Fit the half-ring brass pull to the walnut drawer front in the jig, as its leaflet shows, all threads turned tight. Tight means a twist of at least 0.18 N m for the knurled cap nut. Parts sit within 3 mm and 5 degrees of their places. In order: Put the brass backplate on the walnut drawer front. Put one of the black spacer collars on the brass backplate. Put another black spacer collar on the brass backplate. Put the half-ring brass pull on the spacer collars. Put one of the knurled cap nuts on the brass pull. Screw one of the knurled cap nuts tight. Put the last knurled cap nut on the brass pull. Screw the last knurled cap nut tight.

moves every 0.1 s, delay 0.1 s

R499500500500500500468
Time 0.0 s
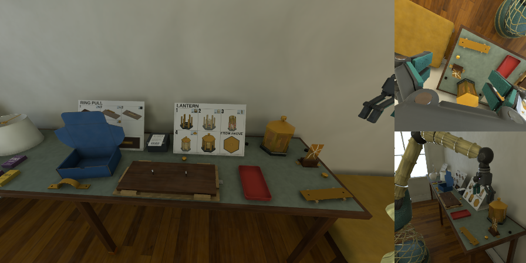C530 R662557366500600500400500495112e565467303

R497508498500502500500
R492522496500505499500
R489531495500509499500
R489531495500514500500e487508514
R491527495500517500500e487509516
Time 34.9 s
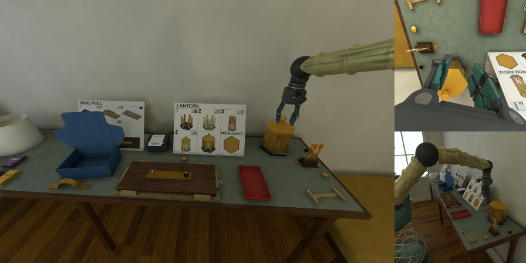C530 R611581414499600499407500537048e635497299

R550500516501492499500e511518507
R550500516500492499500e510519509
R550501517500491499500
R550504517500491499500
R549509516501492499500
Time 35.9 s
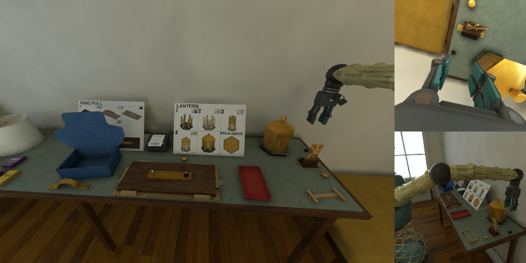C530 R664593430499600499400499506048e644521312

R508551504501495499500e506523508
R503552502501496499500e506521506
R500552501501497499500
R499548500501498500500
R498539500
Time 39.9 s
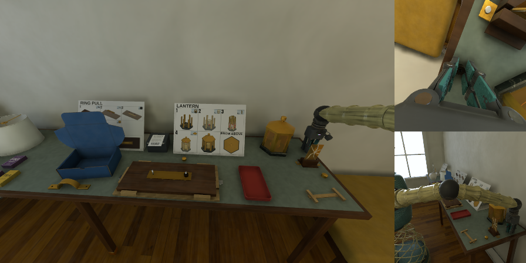C530 R670640431500600500400500497018e648541320

R498454499
R496448499e499482492
R493447497
R490449495
R484450492
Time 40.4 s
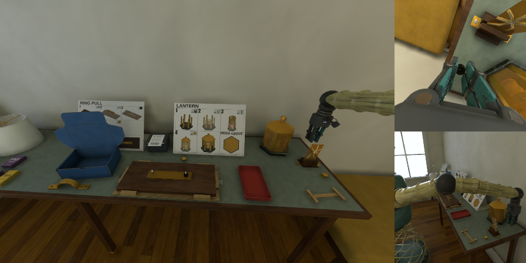C530 R668618431501600501400501496018e648531315

R478454490
R471460486e500477483
R464466483
R459475480
R455482479
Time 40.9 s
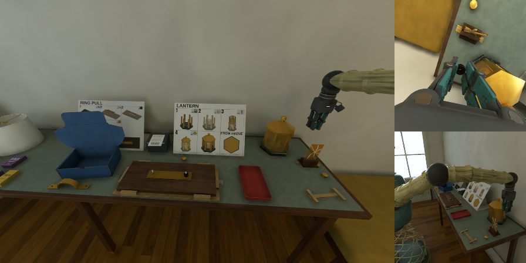C530 R656595425501600501400501497018e647517306

R452488479e500483483
R452493478e501486485
R453498477e499487487
R452502477e497488489
R452506477e497489492
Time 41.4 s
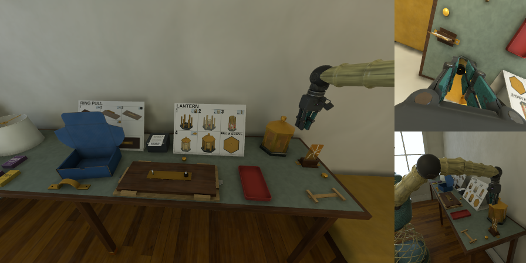C530 R631590413501600501400501496018e647508296

R452510478e496490494
R454514478e495492497
R455517479e494493499
R455520479
R457524480
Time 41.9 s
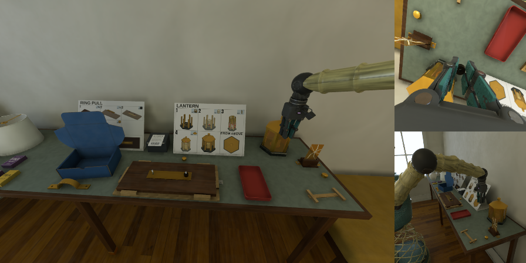C530 R606595402501600500400501497018e644502293

R460529482e492498509
R465534484
R476538488
R486537493
R494524497
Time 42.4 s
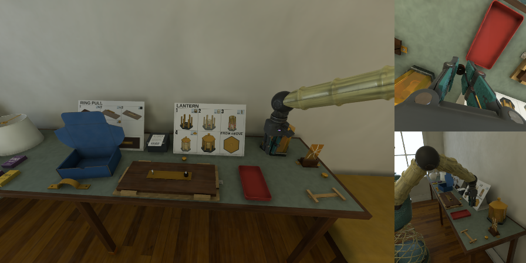C530 R587612393501600500400501497018e639500299

hold
hold
hold
R499500500 B500500501
Re503504501 B500500507
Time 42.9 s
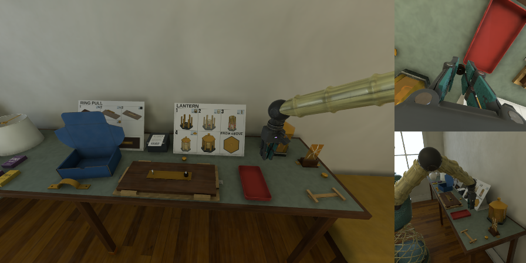C530 R586618392500600500400500497018e638501301

B500500520
R498499500 B500500534
R497499501 B500500547
R497499501 B500500557
R498500500500499500500 B500500565
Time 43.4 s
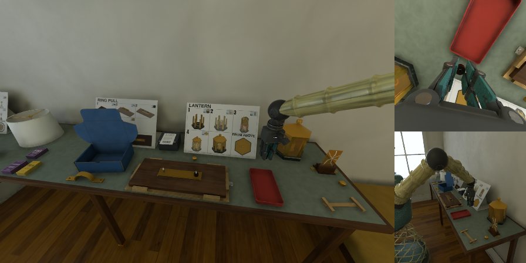C530 R585618392500600500400500497018e639502301

B500500571
R499499500 B500500573
B500500574
R499499500 B500500570
B500500563
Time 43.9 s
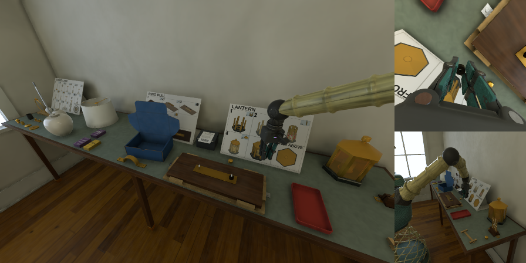C530 R585618392500600500400500496018e638502301

B500500554
R501499499 B500500543
B500500530
R501499499 B500500516
R502499498
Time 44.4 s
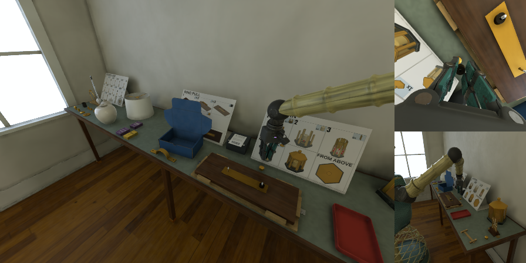C530 R585618392501600500400501496018e639502301

hold
hold
R499500500500501500500
hold
hold
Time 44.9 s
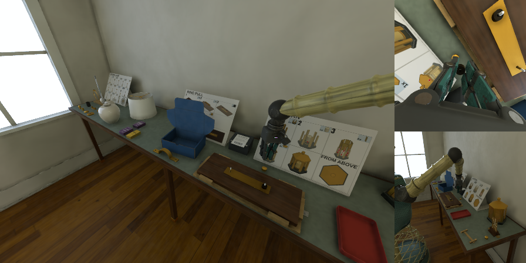C530 R586618392500600500400500496018e639502301

R486497500500499500500
R471494500500498500500
R459492499500496500500e480491513
R454491499500494500500e479492515
R453492499500493500500e476492516
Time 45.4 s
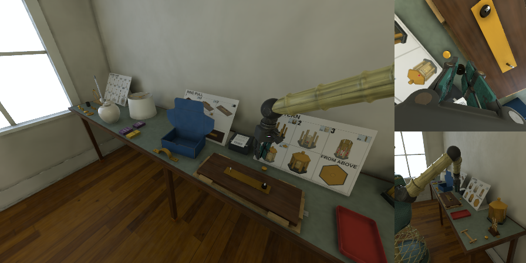C530 R575616392500600500400500493018e633499304

R452494500500493501500e475493517
R453496500500493501500e475495517
R457500500500494501500e475497518
R468508500500496501500e480500516
R480513500e487503513
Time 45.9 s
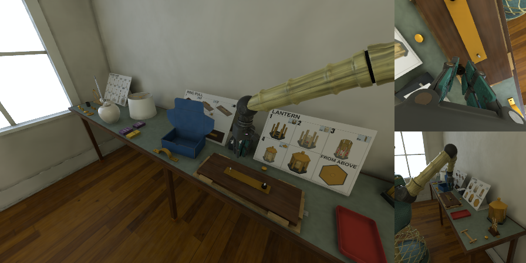C530 R550614392500600500402500481018e619495314

R491510500e495504508
hold
hold
hold
hold
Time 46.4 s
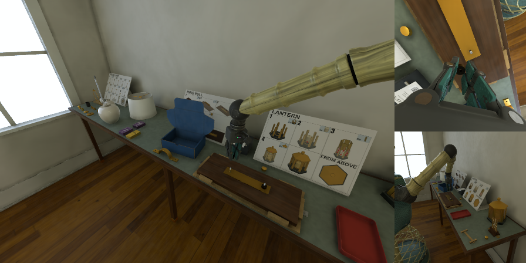C530 R545617392500600500402500479018e615496318

hold
R501500499
hold
R501500500
hold
hold
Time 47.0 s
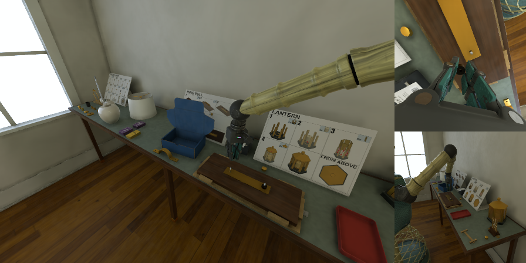C530 R545618392500600500402500479018e616496318

hold
R497502492
R494504484
R493506479
R493508479e498496497
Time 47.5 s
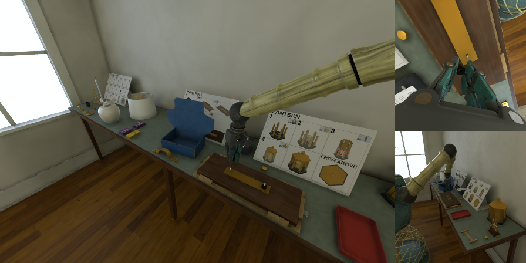C530 R544619388500600500402500479018e615495317

R496511485e498500501
R498512493e498503504
R499508498e498503504
R499502499e499501501
hold
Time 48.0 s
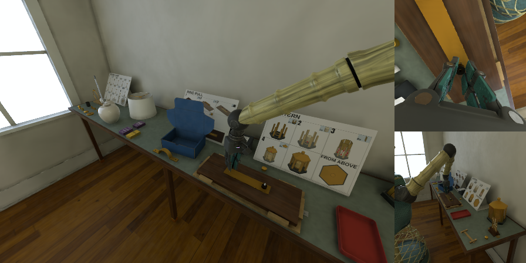C530 R542624382500600500402500479018e614494317

hold
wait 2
R499500500
R500501500500500499500
R500503500
R500504500
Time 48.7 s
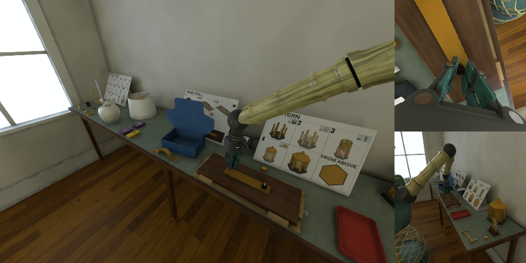C530 R542624382500600500402500479018e613494317

R500505500
R500505500
R499505500
R499505500
R500506500
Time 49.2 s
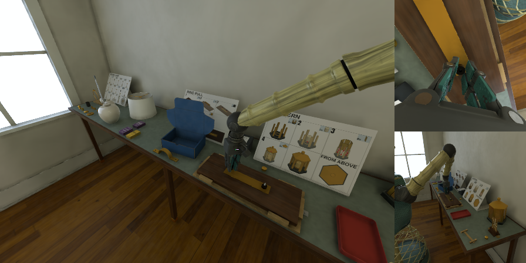C530 R542626382500600500402500479018e612495319

R500506500
R500505499
R500505499e503504503
R500505500e503505503
R500506500e500503503
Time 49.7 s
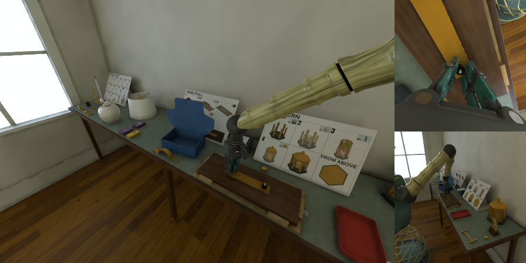C530 R542630382501600500402501479018e612496320

R499505500e498502503
R499504500e498501502
R500499500
R500499500
hold
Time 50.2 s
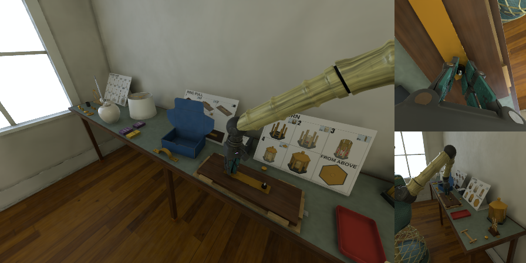C530 R542631382501600500402501479018e612497321

hold
hold
hold
R499500500500500500512
hold
hold
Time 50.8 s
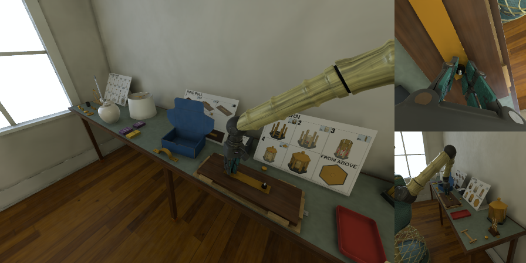C530 R542631382501600500402500479026e612497321

hold
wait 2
R500484500
R498469501500499500507
R487461505500498500500e500489490
R474464510500497500500e490493499
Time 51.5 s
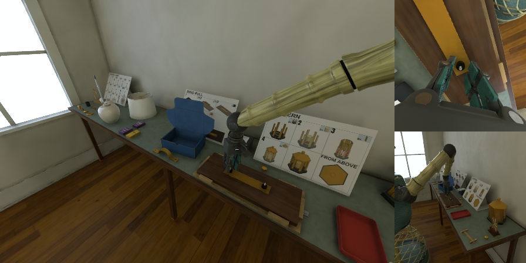C530 R542624383500600500402500479035e612494318

R463473517500494500500e479496510
R456483520500490500500e471502520
R452491521500487500500e467506525
R452497521500487500500e466510526
R452499521500486500500e466513527
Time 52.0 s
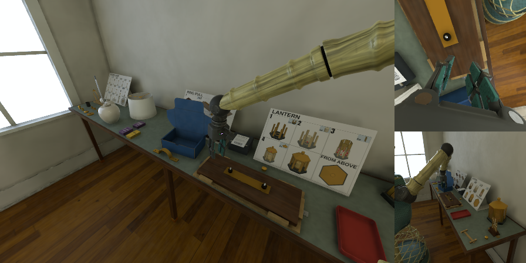C530 R522612392500600500406500465037e601493324

R451500522500486500500e466514526
R451501522500486501500e465515525
R452501521500486501500e465516523
R453501521501486500500e464517521
R452501521501486500500e463518520
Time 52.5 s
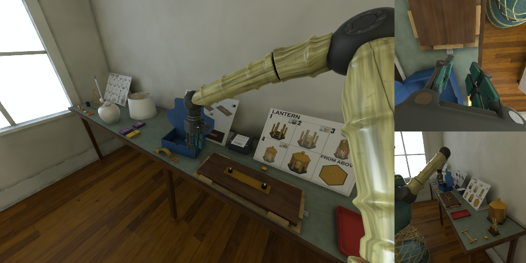C530 R496611404501600499419500442037e582501338

R451502522501486501500e462520520
R453503521501486501500e462520518
R459505519501488500500e466520515
R466505515501490500500
R475505511500493501500
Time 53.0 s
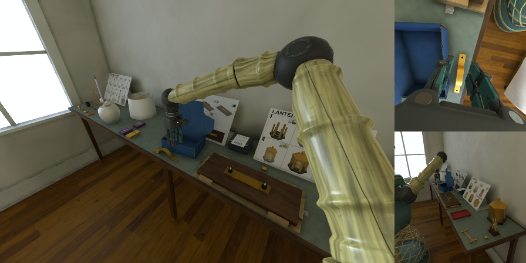C530 R471613415501600500436500423037e561512348

R483504507500496501500
R493502504501498500500
R498500501
hold
hold
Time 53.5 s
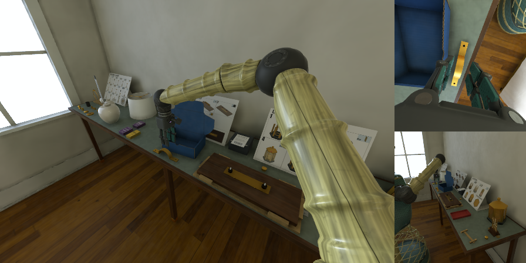C530 R463614419501600500442500418037e554516351

R492505504500499500500
R483510508500498500500
R480517509500497500500
R482520509500497500500
R489520506e490517507
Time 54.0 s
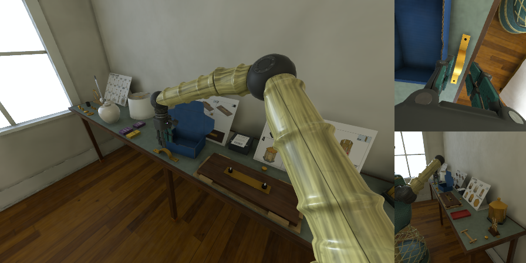C530 R458618421501600500445500417037e548521353

R495518502501499501500e497511505
R499510500e501505502
R500502499
hold
hold
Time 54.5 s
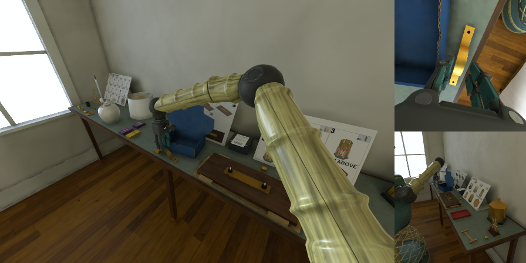C530 R455626423500600500446500416037e545526355

R500511501
R500521501
R500523500
R500518500
R500510500
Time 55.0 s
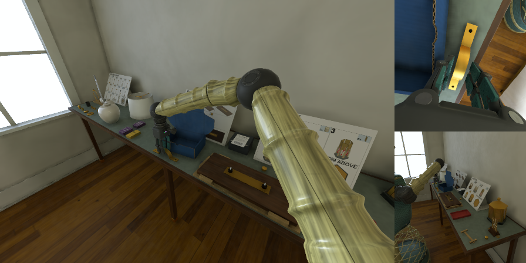C530 R455633423500600500446500416037e544529356

hold
hold
hold
R500499499500499500475
hold
hold
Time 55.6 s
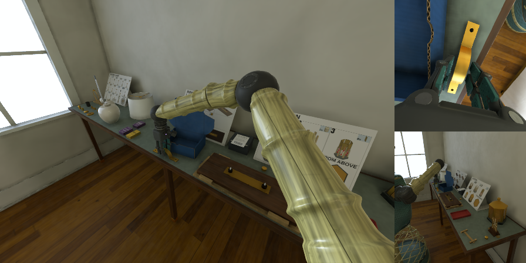C530 R455635423500600500447500415037e543530357

R500500500
hold
hold
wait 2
R502486499e504493498
R505471496e509485495
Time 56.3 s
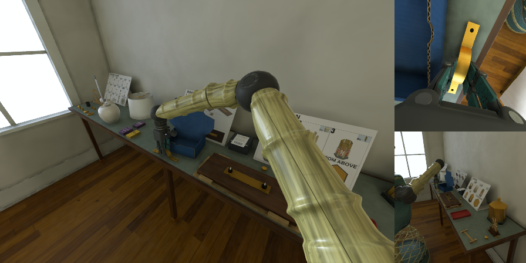C530 R455635423500600500447500415023e544530357

R514462488e520475491
R523464479e529470488
R531471474500501500500e535468485
R535479470e538471484
R537485468e539474484
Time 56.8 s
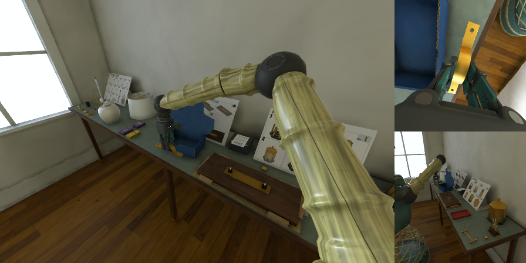C530 R464619415500600501446501416023e556517351

R538487467499501499500e539477483
R539490467
R540491468
R542492470
R542492471499501500500e541487479
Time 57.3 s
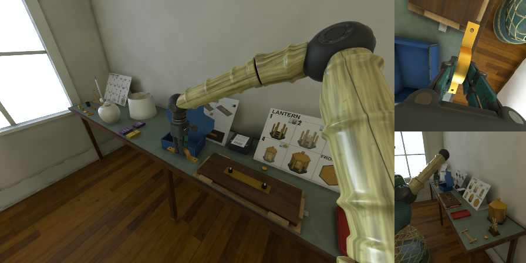C530 R485613398500600501445501416023e578504341

R544492473e543490479
R545492476499501499500e543492478
R546492479499501499500
R547492481
R549492484499501500500e544498473
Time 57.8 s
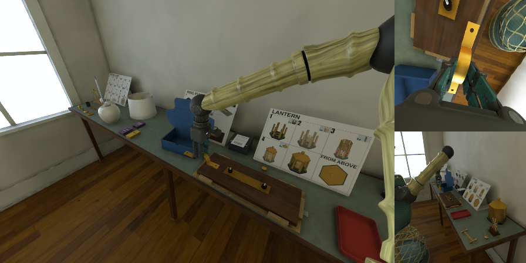C530 R508609384500600501444501417023e601498328

R549492486e545502473
R550492489e544504472
R550492491500501499500e542506471
R550493492e541508471
R551495493499501499500e540510471
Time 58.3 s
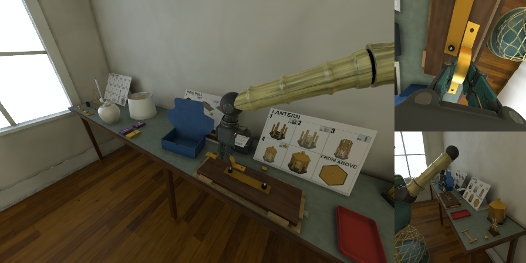C530 R535605377499600501443500418023e625499313

R551497494e539513471
R550501494500501499500e537516472
R547509494
R540517495
R525522497
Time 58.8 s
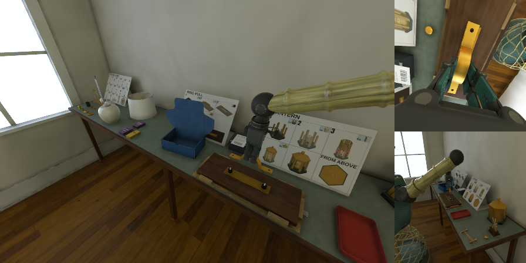C530 R562606373500600501442500419023e646507297

R511522499e507511502
R503514500
R500504500
hold
hold
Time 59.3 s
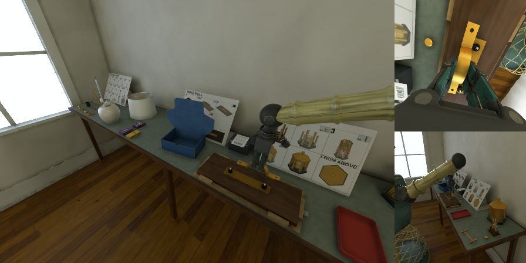C530 R569615372500600500442500419023e650512296

hold
hold
R491500498
R483501497
R477503496
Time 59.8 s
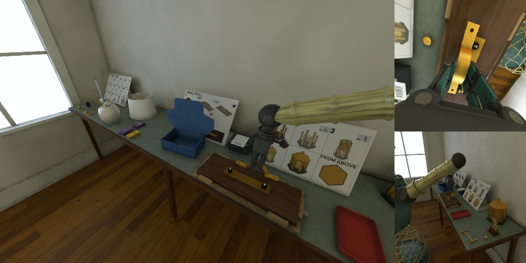C530 R566615372500600500442500419023e649511297

R477504496
R483507496e491499511
R491508498e496504508
R496505499e499503504
Re500500500
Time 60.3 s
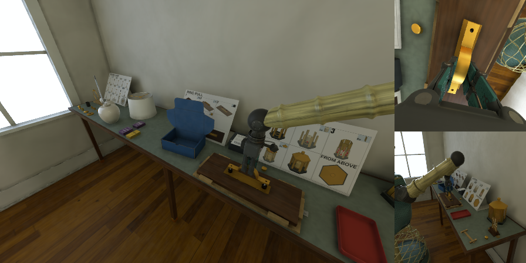C530 R558619371501600500442501419023e643509303

hold
hold
R500499500
R500500500
R499501500
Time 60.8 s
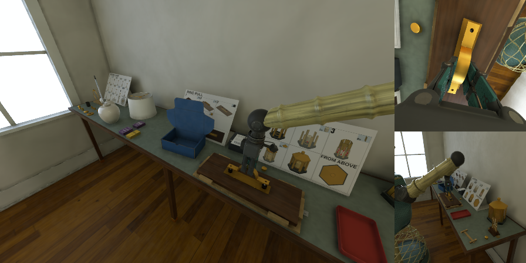C530 R558619371500600500442500419023e643509303

R499503500
R500504500
R500504499
R500504499
R499505500
